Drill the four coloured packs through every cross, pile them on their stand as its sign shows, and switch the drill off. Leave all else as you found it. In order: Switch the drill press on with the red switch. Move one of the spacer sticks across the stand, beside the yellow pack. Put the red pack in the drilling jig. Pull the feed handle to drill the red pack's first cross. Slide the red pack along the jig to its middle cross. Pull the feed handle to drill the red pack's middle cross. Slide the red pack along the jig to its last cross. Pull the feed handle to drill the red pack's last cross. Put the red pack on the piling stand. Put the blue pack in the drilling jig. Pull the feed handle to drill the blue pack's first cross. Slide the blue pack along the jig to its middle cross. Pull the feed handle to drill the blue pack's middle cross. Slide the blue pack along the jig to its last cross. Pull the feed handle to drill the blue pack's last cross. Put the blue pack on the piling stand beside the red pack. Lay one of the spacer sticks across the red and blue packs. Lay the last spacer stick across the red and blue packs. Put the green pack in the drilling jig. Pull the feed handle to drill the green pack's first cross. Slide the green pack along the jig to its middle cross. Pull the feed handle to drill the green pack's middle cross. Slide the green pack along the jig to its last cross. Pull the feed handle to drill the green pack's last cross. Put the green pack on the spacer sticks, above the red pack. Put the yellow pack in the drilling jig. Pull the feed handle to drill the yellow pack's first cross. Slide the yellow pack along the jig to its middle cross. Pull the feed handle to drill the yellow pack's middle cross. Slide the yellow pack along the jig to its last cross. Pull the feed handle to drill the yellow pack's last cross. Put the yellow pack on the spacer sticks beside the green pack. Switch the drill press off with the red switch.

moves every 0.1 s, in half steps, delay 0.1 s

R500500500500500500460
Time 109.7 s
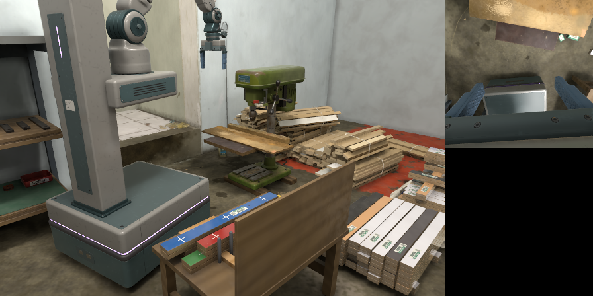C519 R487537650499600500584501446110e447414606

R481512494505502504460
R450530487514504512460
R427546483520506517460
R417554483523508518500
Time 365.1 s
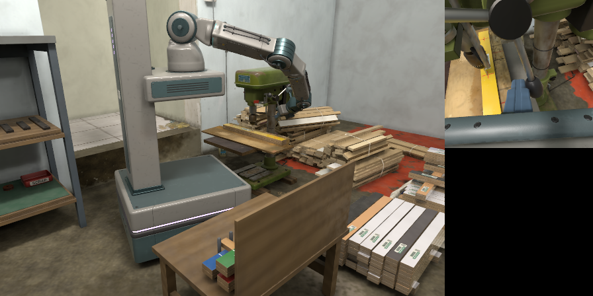C519 R570602674458554573587500550000e554517574

R547490529
R549486528
R548482527
R546476528
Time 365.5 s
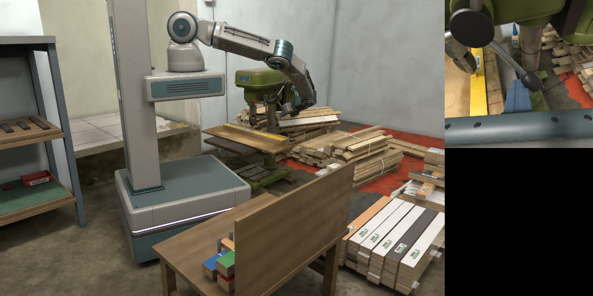C519 R577600678457554573586500550000e554518583

R545472526
R536464525
R534462522
R529462518
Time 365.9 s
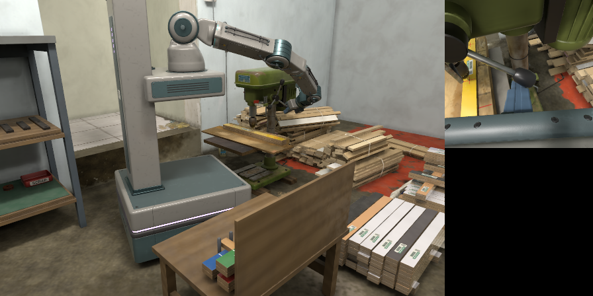C519 R583597682458554573587501550000e554517588

R525462516
R521464514
R518464514
R517462512
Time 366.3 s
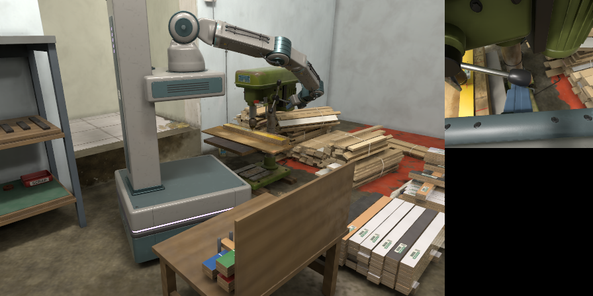C519 R586591684458555572587501550000e555514591

R516462511
hold
hold
R501488504
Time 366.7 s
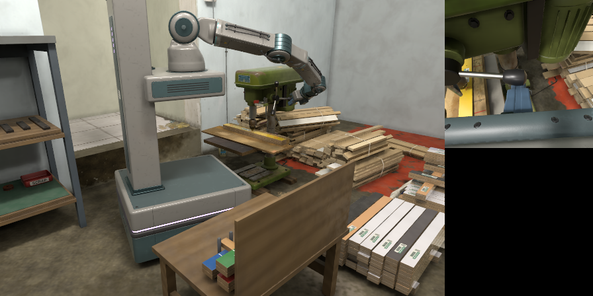C519 R588587685459555573587501549000e555512591

hold
hold
R498494501
R487524492
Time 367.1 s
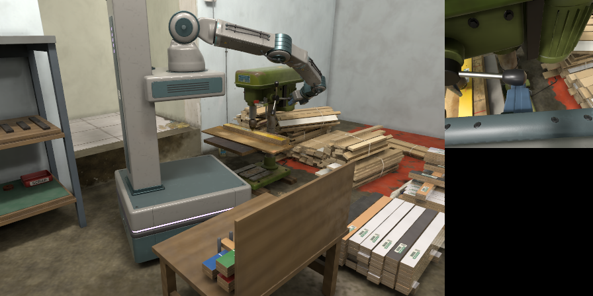C519 R588587685459555573587501549000e555512591

R468558481
R446574468
R427560457
R408536451
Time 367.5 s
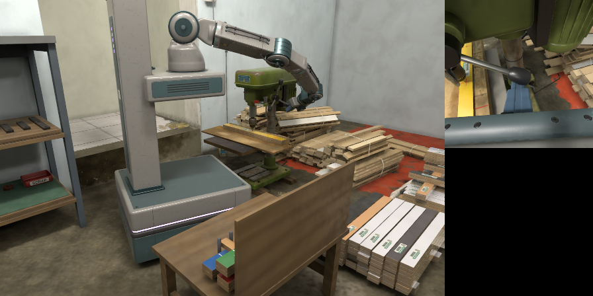C519 R584597681460555573588500548000e554517587

R397508450
R394472452
R396442455
R416424471
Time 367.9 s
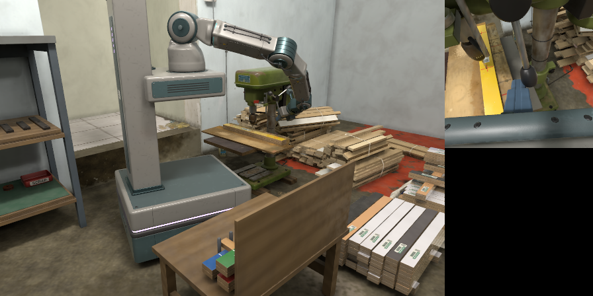C519 R568604668461556573588501547000e555514568

R439418489
R474424489
R500450457
R525470444499508498500
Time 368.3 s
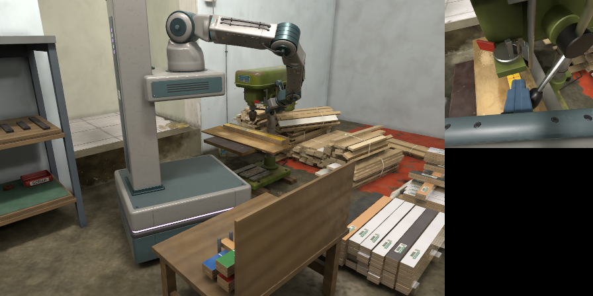C519 R554591663459555573587501549000e555503557

R535498441493516498500
R540530447486526498500
R539552456483530498500
R536564461480532497500
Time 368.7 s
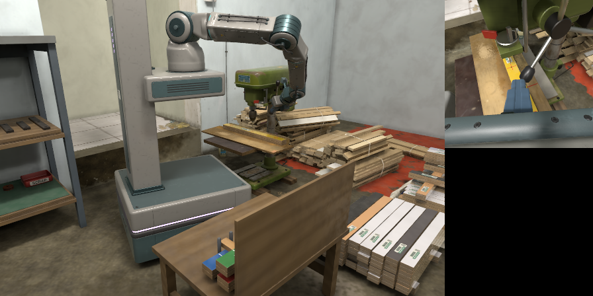C519 R561590651468559574592501539000e552497548

R537564462479534496500
R538564464479534496500
R538564461479534496500
R537566460479534496500
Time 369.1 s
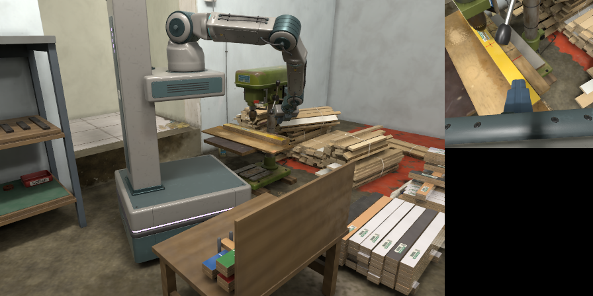C519 R569603643486570570599503516000e552498547

R537566460481534494500
R530572467482530496500
R522578479486524498500
R500566503492514499500
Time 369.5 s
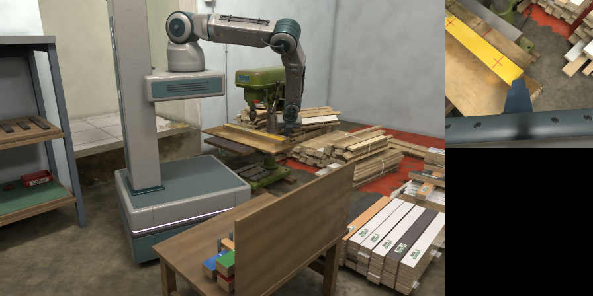C519 R576618635504579562600501492000e553502550

R478548524
R456524551
R441508567
R427500580
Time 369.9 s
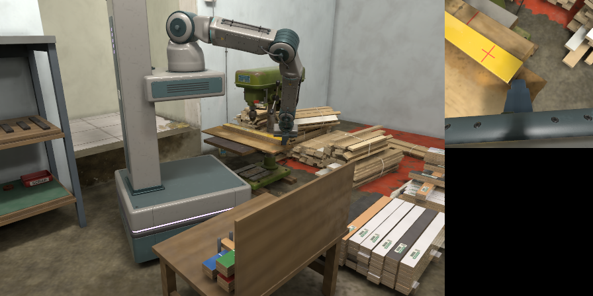C519 R573628639508581558599500486000e553509556

R427498580
R429498579e506514558
R431500577e503516558
R436500571e501516554
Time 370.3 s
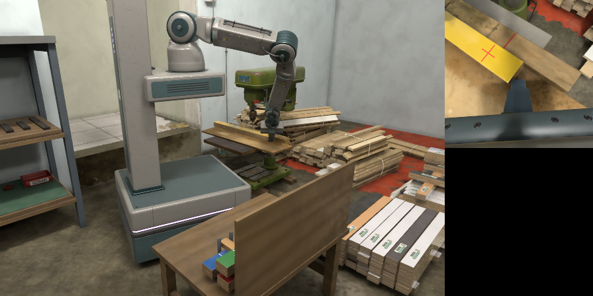C519 R559628655508581558599500486000e555511568

R446498561
R468498537
R488494511
R502476489502498499500
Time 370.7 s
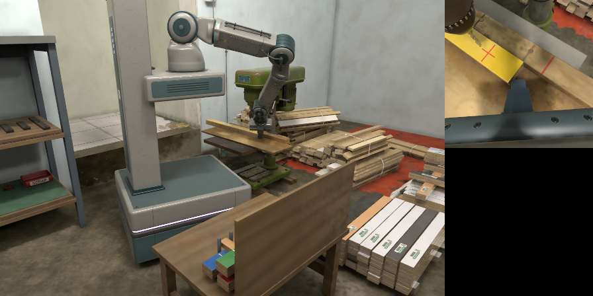C519 R548628667508581558599500486000e555514578

R507454472502496499500
R521452449503490500500
R537460430503482500500
R546460425506478501500
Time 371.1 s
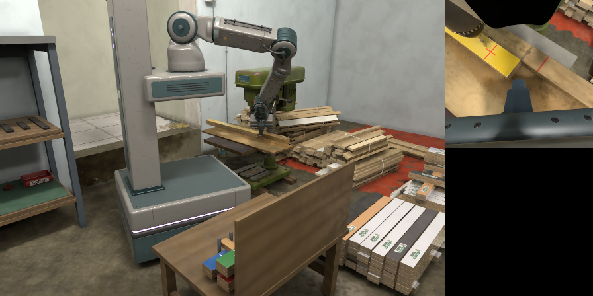C519 R549621662507580559599500489000e557507572

R548448431506478501500
R547430447503482500500
R544416465503482500500
R540408480503484500500
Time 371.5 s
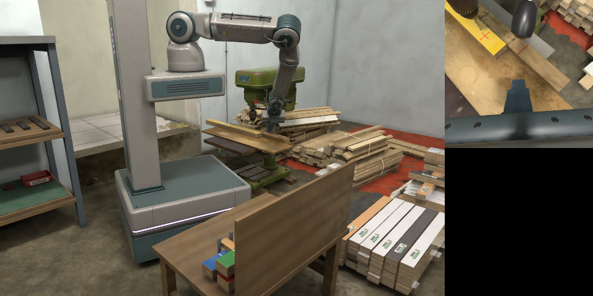C519 R559611648498579562600500504000e556495558

R541408484503486500500
R534414489503486500500
R530430490503488500500e490448490
R516460495503494500500e494470495
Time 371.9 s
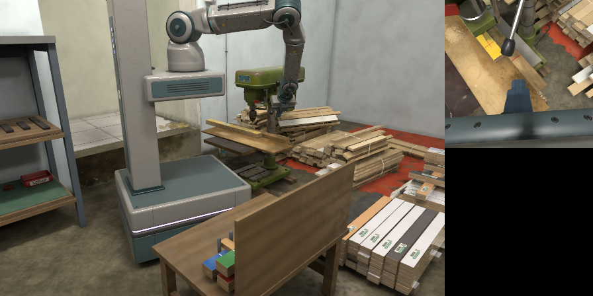C519 R567592644491577563599500515000e554479554

hold
R500500500
hold
hold
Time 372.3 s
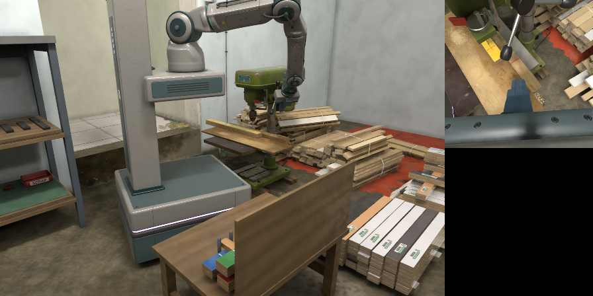C519 R569587643489577563598500517000e553475554

hold
hold
hold
hold
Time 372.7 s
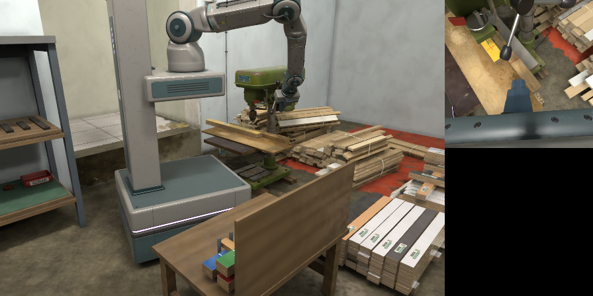C519 R569587643489577563598500517000e553475554

hold
hold
hold
R484498515511488504500
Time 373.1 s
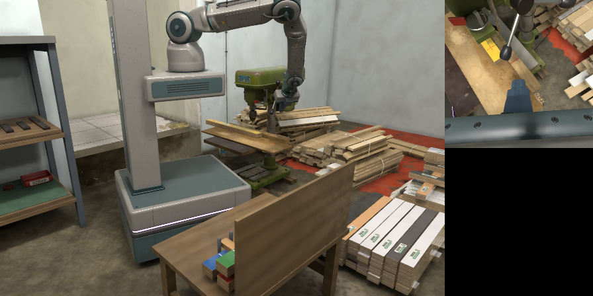C519 R569587643489577563599500517000e553475554

R468496531520476507500
R462498539524470509500
R460496540524470509500
R459500541526470511500
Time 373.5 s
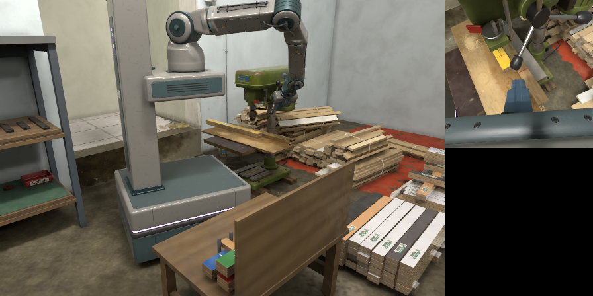C519 R564586648477569569595501530000e553484551

R459506546524474509500
R465522554516482505500
R477540555508490501500
R503552550503496500500
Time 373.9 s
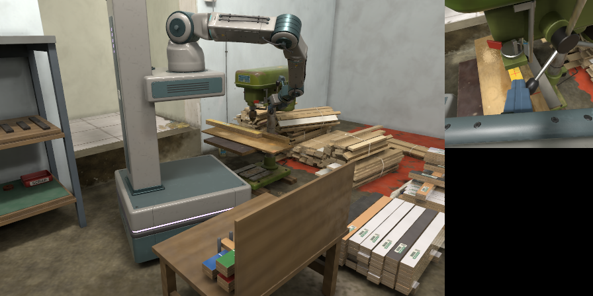C519 R556588658461556573588500547000e554499553

R531560542
R553556543
R561548544
R560530540
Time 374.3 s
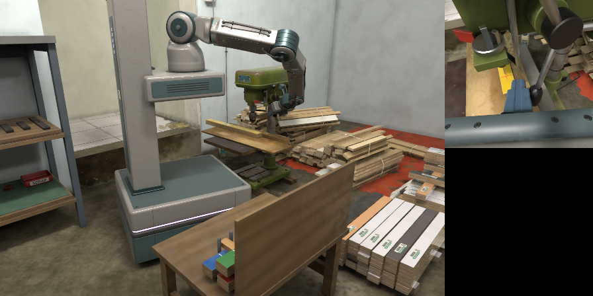C519 R560599668459554573587500549000e555511564

R550516533
R543506527
R548500527
R550496527
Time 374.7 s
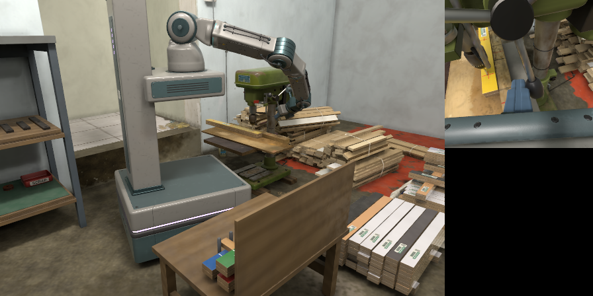C519 R569602674458554573587500550000e555516574

R549490528
R544486529
R546482528
R546476528
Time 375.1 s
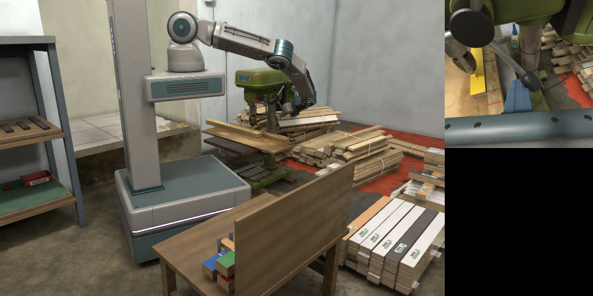C519 R577600678458554573586500550000e554518583

R546472528
R544468525
R534464525
R527462520
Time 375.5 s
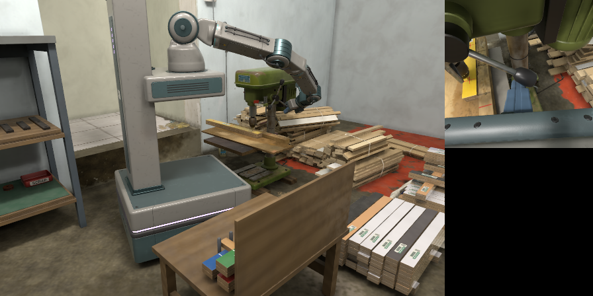C519 R583596682458555573587500550000e554516589

R523464518
R521464514
R520464513
R518462511
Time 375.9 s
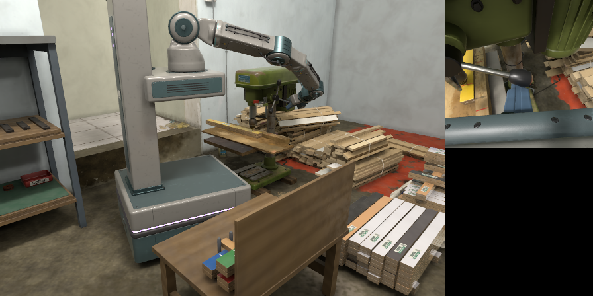C519 R586592684458555572587500550000e555514590

R516462511
R510470510
hold
hold
